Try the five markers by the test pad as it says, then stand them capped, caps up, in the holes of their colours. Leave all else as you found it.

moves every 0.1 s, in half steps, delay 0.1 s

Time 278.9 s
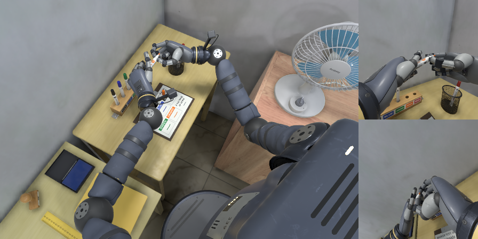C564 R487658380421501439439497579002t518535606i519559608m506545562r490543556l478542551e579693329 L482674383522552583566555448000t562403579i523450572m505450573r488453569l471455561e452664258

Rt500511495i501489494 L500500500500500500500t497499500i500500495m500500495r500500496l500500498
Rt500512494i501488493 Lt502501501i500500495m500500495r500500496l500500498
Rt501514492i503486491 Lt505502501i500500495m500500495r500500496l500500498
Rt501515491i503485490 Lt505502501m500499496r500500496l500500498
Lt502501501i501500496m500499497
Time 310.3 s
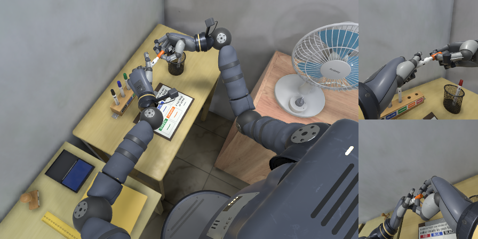C564 R490658383427530438434498575003t518533607i518557608m506545563r490543556l478542551e572688335 L481674383519554582564556448000t560404582i523457555m505454563r488456555l470457549e451663259

hold
hold
hold
Rt500505497i501495497
Rt500499500i500499500
Rt500498500i500501500
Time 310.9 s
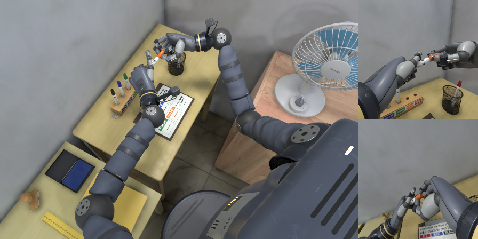C564 R490658383427530438434498575003t518533607i518558608m506545563r490543556l478542551e572688335 L482674384519554582564556448000t560404582i523457555m505454563r488456555l470457549e452663260

Rt500497500i500503500
R505496503502500499500t500496500i499504500 L500498500
R512492505504500499500t500494500i499508500m500499503r500499502l500499501
R512484499509502494500t499497500m500499506r500497503l501497503
R507478488513504488500r500498506l500499504e505494509 L502498501
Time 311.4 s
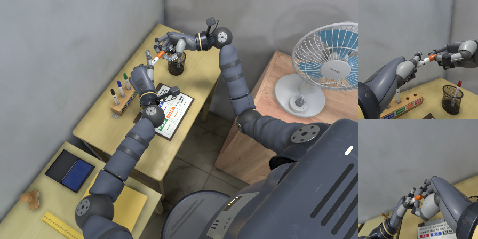C564 R491657384428531438434497575011t518528607i518563608m506545563r490542556l478542551e572688336 L482674384519554582564556448000t560404582i523457555m505454563r488456555l470457549e452663260

R497486482510502489500m500500506r500499504l501499503 L507496504e503492510
R491498484m500500506r500500503l501500505 L511494510
R488506487m500499504r500500502 L512492513
R483512484m500499505r500500502l500500504 L518488514
R482516478m500499505r500500502l500500502 L520486513
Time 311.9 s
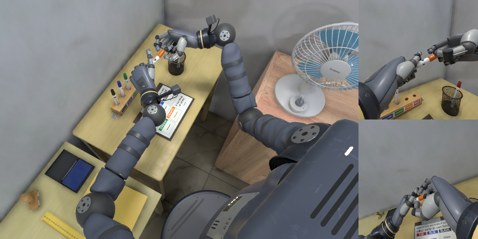C564 R492654382428539443436496577014t517527607i517567608m506544570r490540563l479539557e573687337 L483673385519553582565556449000t560404582i523457554m505454563r488456555l470457549e453662261

R481520476m500500506r500500502 L520486513
R484522477498496499500m500500506r500500502 L522486513
R484522479m500500507
R490518484 L519488507
R493512488m500499507 L513490503t499501502
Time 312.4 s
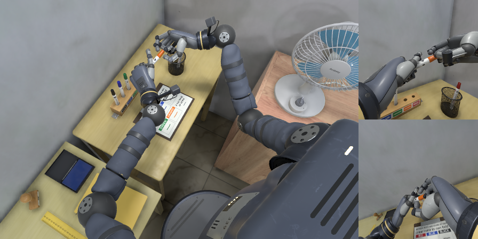C564 R491655382427540444437495578014t517527607i517567608m506544571r490540566l479539559e573688336 L483673386520552583565557449000t560405583i522457554m505454563r488456555l470457549e454663261

R497506495494496502500 L505494497t499502503
R501502502493496504500m500500506 L500496492t499502503
R498510509488496509500m500501505 L498498492t499502503
R494518510483496515500m500501504 L497500495
R490518503489496511500m500501501
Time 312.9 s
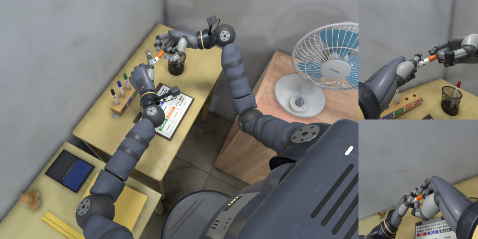C564 R492655383428535441436496576013t517527607i517567608m506543577r490540566l479539559e573688336 L483673384520553583564557448000t559405584i523457555m505454563r488456555l470457549e453663260

R488512495495498505500m500501499
R492504494m500501496
hold
Rm500499498
R500500500m500499499
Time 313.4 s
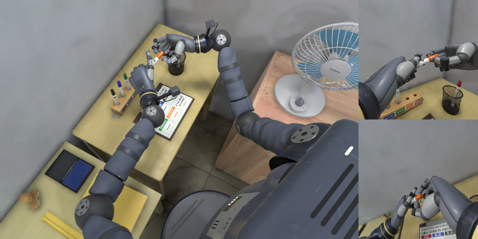C564 R490658382427528438434497575014t517527607i517567608m506544575r490540566l479539559e571689334 L482673384519554582564556448000t559406585i523457555m505454563r488456555l470457549e452663260

Rt501504500i501495500 L500500500
R499502498497500503500t501505500i501494500
R501502498495500505500i500494500
R502502499i500494500
R500500500498500501500t500502500i501494500
R500500500i500499499
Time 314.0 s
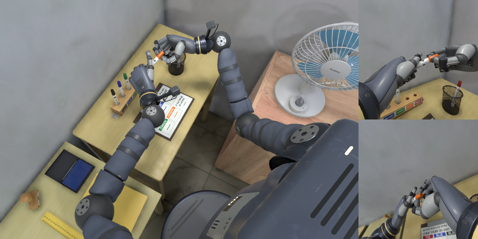C564 R490658382426525437434497576005t518532607i518560609m506543575r490540566l479539559e571690333 L482673384519554582564556448000t559406585i523457555m505454563r488456555l470457549e452663260

Rt500503500
Rt501510494i502487493m500500498r500500499l500500499
Rt502521486i505476484m500500497r500500497l500500497
Rt504529478i508471475m500500497l501500497
Rt504529477m500500497r500500497
Rt504531476i507470474m500500497r500500497l501501498
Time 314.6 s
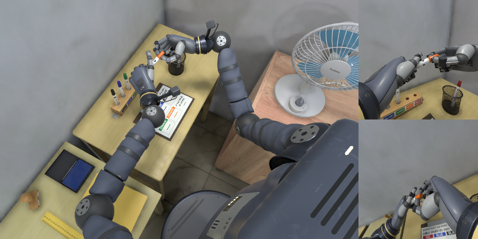C564 R490658382426525437435498576002t518534607i518558608m507543572r490540563l479539557e571690333 L483673384519554582564557448000t559406585i523457555m505454563r488456555l470457549e452663260

Rt504530476i508470474m500500497l500500498
R502498501i508469473m500500497r500500497l500500498 L499500498
Rm500500497l500500498 L497502497
R503498503m500500497r500501497l500501498
hold
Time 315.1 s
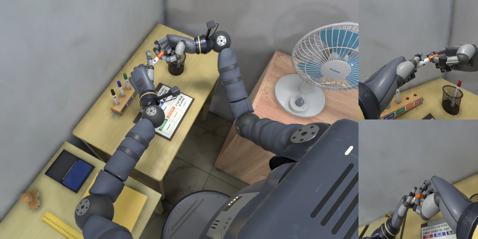C564 R490658382427525437434498575001t518535607i518559609m507543567r490540559l479540554e571690333 L482673384519554582564556448000t559406585i523457555m505454563r488456555l470457549e452663260

Rm500500497l500501498
hold
Rm500501498r500501499 Lt505500497i500497509m500497507r500499508l501500506
R502498501 Lt506499496i500483533m500479535r500484536l501495523
L498500499t506500496i501453548m500459545r498455549l499485535
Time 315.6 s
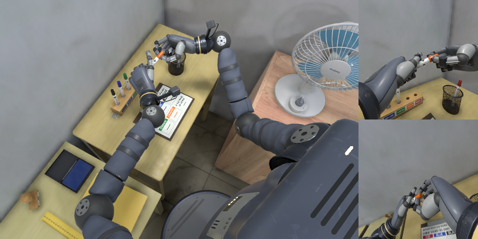C564 R490658383426525437434498576001t518535607i518559609m507544563r490541557l478541551e571690333 L482674384519554582564556448000t561405583i523457560m505453568r488456560l471457553e452663260

R499500498m500501500r499501499l500501499 L501498502t504499495i501454537m500469532r499468535
R498500499 Lt501499498i501480512m500488509r499488509e499492504
Lt499499500i500508497m500506498r501508496l500495503
R500500500 L499500498i499514495r501508497
R505496505 L494504493i499509497m500504498
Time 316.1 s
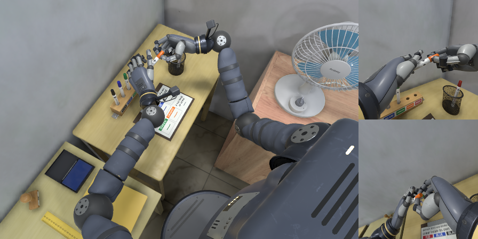C564 R490658383426525437434498576002t518536607i518559609m507545563r490542556l478542551e571690333 L482674384519554582564556448000t565404579i523425601m505426606r487431600l470441586e452662260

R513492511 L488506487
R522488519 L480510480
R525486524 L474514474
R526486526502500501500 L471516470
R521488525506498498500 L471516470e477506469
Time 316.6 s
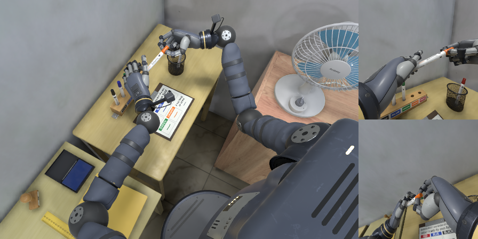C564 R495656387426525437434498576002t518536607i518559609m507545563r490542556l478542551e572688336 L478676379519554582564556448000t564404580i522430599m505428605r488433600l470441586e449664256

R509498518514496496500 L471518470499498498500e480504470
R495508512521494494500 L473518470499496498500e484508469
R485516504529492492500 L475520467499496496500
R477520500534492489500 L475520467499496496500
R475520500537492490500 L475518469499496498500
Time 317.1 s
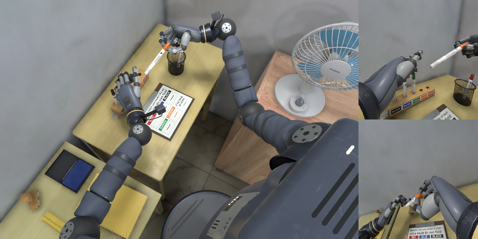C564 R495658391431539439430487570002t518536607i518559609m507545563r490542556l478542551e573684341 L470681371518554582567555450000t564404580i522431599m505428605r488433600l470441586e444666247

R475520500537490490500 L478518471499496498500
R477522500537490490500 L484514477
R477522498537490490500 L490510486499498498500
R475524498534490489500 L497502495
R475522498534492489500
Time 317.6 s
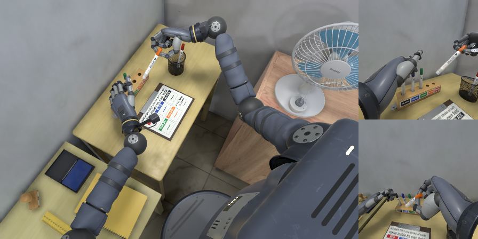C564 R489665391441565451422472556002t518536607i518559609m507545563r490542556l478542551e572681344 L466685365517554583569553451000t564404580i522431599m505428605r488433600l470441586e442669240

R477522498537492490500
R477522498537490490500
R477524498535490491500
R476524496535490491500 L500500500
R476524496537490490500 Le495492503
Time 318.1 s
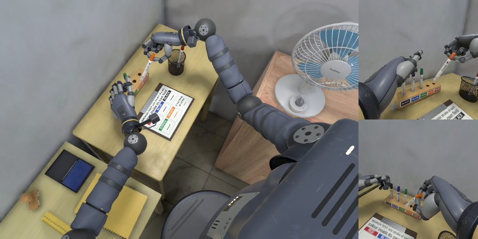C564 R482672392452583471415464539002t518536607i518559609m507545563r490542556l478542551e571679345 L466685365517554583569553451000t564404580i522431599m505428605r488433600l470441586e442669240

R475524498535490491500
R473524499531492492500
R469522500527494493500
R463520502519496495500
R460518505512496497500
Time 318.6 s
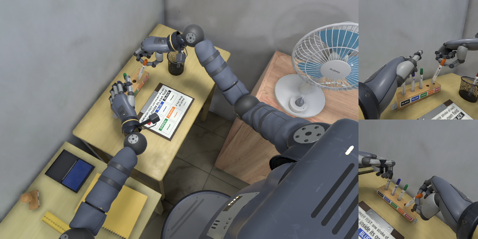C564 R475679392461592493410463521002t518536607i518559609m507545563r490542556l478542551e569679345 L466685365517554583569553451000t564404580i522431599m505428605r488433600l470441586e441668240

R468512504
R480506503
R492502502
R498500501
hold
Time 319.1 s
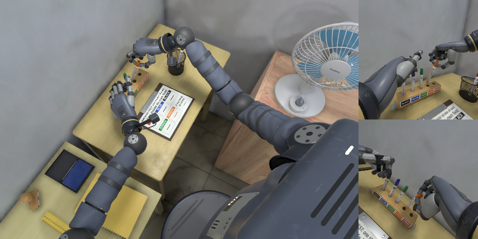C564 R469681393461592495409463519002t518536607i518559609m507545563r490542556l478542551e564678345 L466685365517554583569553451000t564404580i522431599m505428605r488433600l470441586e441668240

hold
R500508500496500499500
R501516502491498496500
R501516502
R502512499498498499500
R508508498
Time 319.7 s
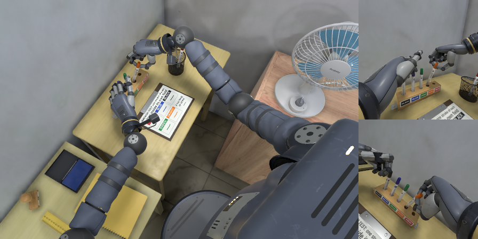C564 R469684393463592491408465519002t518536607i518559609m507545563r490542556l478542551e563677345 L466685365517554583569553451000t564404580i522431599m505428605r488433600l470441586e441668240

R510502499
R502500499498500494500
R492498500496500486500
R478496504496500476500
R470496506494500469500
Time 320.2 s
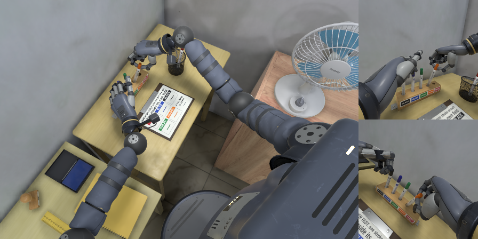C564 R470685393467594490407470519002t518535607i518559609m507545563r490542556l478542551e562676346 L466685365517554583569553451000t564404580i522431599m505428605r488433600l470441586e441668240

R467496507493500467500
R469496506494500470500
R478500504497500480500
R488508501
R496520501
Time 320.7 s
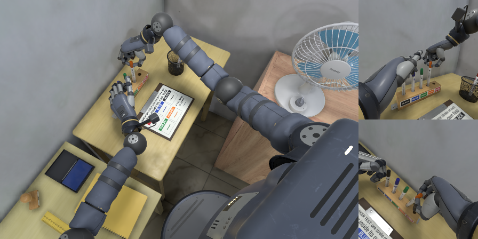C564 R463684394492598484402495520002t518535607i518559609m507545563r490542556l478542551e549662351 L466685365517554583569553451000t564404580i522431599m505428605r488433600l470441586e441668240

R498528501
R498530501
R498526501
R500514500
hold
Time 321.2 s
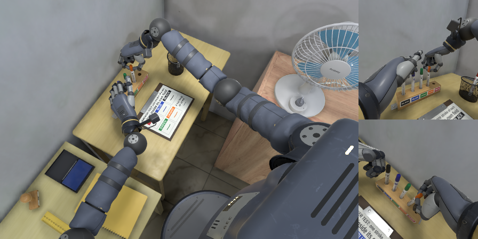C564 R462691395493599484402496520002t518536607i518559609m507545563r490542556l478542551e548663350 L466685365517554583569553451000t564404580i522431599m505428605r488433600l470441586e441668240

hold
Rt502517489i504481488
R500500500500502500500t500500499i500499500
R500496500t500499500i500502500
R502490499t500497500i500503500
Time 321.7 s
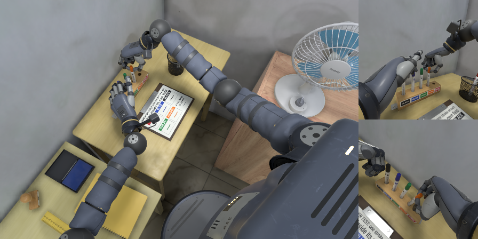C564 R462691395492598485402496521002t518535607i518559609m507545563r490542556l478542551e548663350 L466685365517554583569553451000t564404580i522431599m505428605r488433600l470441586e441668240

R510474506502504499500t500496500i500504500
R524462512502510499500t500493499i499507499m500499503r500499502l500499501
R548464526502518499500t499490501i499509499m500499507r500498506l501497503
R570474539502528499500i499507499m500498507r500499505l500499504
R583482548502534501500t499496500m500500506l501499506
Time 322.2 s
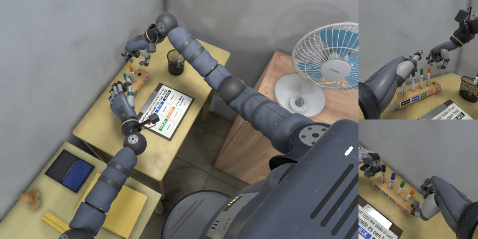C564 R469684399491599487405496531016t518525607i517569608m507544568r490540560l478540553e553664352 L466685365517554583569553451000t564404580i522431599m505428605r488433600l470441586e441668240

R590490551502536501500m500500504r500500502
R592492550502538499500m500500503r500500502l501499504
R590492551502538499500r500500502e556518500
R591492552502538501500m500500501r500500502
R591494552502538501500r500500502l500500501
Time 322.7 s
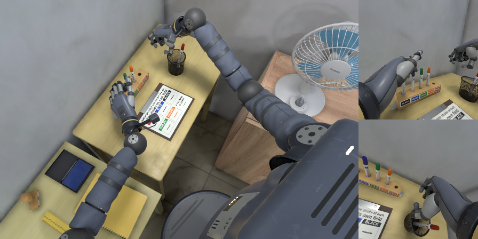C564 R493681413487599493421494561019t517523607i517571608m507543573r490540563l479539559e570669353 L466685365517554583569553451000t564404580i522431599m505428605r488433600l470441586e441668240

R588498549502534499500r500500502
R580506545502530499500
R561516535502520499500
R541518522502510499500
R522512511
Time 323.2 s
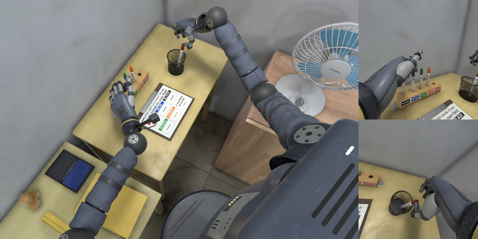C564 R514683425485599498439492579019t517523607i517571608m507543574r490540566l478539560e582672353 L466685365517554583569553451000t564404580i522431599m505428605r488433600l470441586e441668240

hold
hold
R498500501
hold
hold
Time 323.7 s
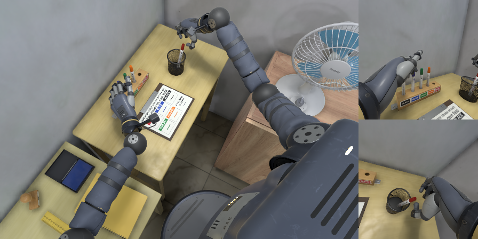C564 R515684426485599499440492580019t517523607i517571608m507543574r490540566l478539560e584672352 L466685365517554583569553451000t564404580i522431599m505428605r488433600l470441586e441668240

hold
R499504498t500505500i500495500
R498508499
R498516499500502500500i500495500
R498522499502502499500t500502500i501495500
R496526499i501495500
